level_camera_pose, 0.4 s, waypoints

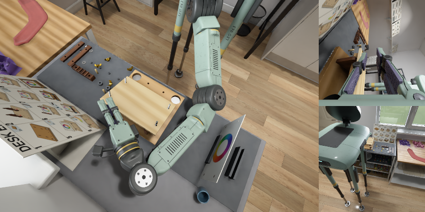R -148 443 175, -51 13 85, 15 -96 23, 24. Base. Camera 1375, 4 92 38, 100 -5 0
R463611294449513585515404523024 B500500500

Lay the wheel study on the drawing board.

R474604291442548566491416553030
